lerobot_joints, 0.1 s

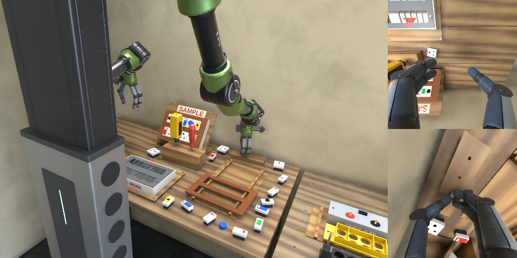R joints 4 22 46 34 -41 121, 609 -224 41, -3 -2 -100, -84 -55 4, 1, tips 0 -10 145, 12 10 147, -12 6 146. L joints -7 -12 123 -42 -107 -103, 378 255 252, -1 0 -100, 10 100 0, 60, tips 0 39 146, 12 -38 147, -12 -38 147. Torso joints 825. Base. Camera -527 -574 676, 80 44 -41, 49 -87 3
{"right_j1.pos": 4.4, "right_j2.pos": 21.6, "right_j3.pos": 46.2, "right_j4.pos": 34.4, "right_j5.pos": -41.4, "right_j6.pos": 121.5, "right_grip.pos": 1, "right_thumb_x.pos": 0.0, "right_thumb_y.pos": -9.9, "right_thumb_z.pos": 145.1, "right_index_x.pos": 11.5, "right_index_y.pos": 10.0, "right_index_z.pos": 146.7, "right_middle_x.pos": -11.5, "right_middle_y.pos": 6.0, "right_middle_z.pos": 146.4, "left_j1.pos": -7.0, "left_j2.pos": -12.1, "left_j3.pos": 122.5, "left_j4.pos": -41.9, "left_j5.pos": -106.7, "left_j6.pos": -102.5, "left_grip.pos": 47, "left_thumb_x.pos": 0.0, "left_thumb_y.pos": 38.9, "left_thumb_z.pos": 145.7, "left_index_x.pos": 11.5, "left_index_y.pos": -37.7, "left_index_z.pos": 146.8, "left_middle_x.pos": -11.5, "left_middle_y.pos": -37.7, "left_middle_z.pos": 146.8, "t1.pos": 824.8, "forward.pos": 0.0, "left.pos": 0.0, "turn_left.pos": 0.0}

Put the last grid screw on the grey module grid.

{"right_j1.pos": 3.4, "right_j2.pos": 13.5, "right_j3.pos": 63.0, "right_j4.pos": 29.8, "right_j5.pos": -48.2, "right_j6.pos": 129.0, "right_grip.pos": 0, "right_thumb_x.pos": 0.0, "right_thumb_y.pos": -8.3, "right_thumb_z.pos": 144.6, "right_index_x.pos": 11.5, "right_index_y.pos": 7.3, "right_index_z.pos": 145.9, "right_middle_x.pos": -11.5, "right_middle_y.pos": 5.9, "right_middle_z.pos": 146.4, "left_j1.pos": -15.8, "left_j2.pos": -11.7, "left_j3.pos": 123.6, "left_j4.pos": -37.3, "left_j5.pos": -98.6, "left_j6.pos": -115.0, "left_grip.pos": 48, "left_thumb_x.pos": 0.0, "left_thumb_y.pos": 38.9, "left_thumb_z.pos": 146.1, "left_index_x.pos": 11.5, "left_index_y.pos": -38.1, "left_index_z.pos": 146.9, "left_middle_x.pos": -11.5, "left_middle_y.pos": -38.1, "left_middle_z.pos": 146.9, "t1.pos": 824.8, "forward.pos": 0.2, "left.pos": 0.0, "turn_left.pos": 0.0}
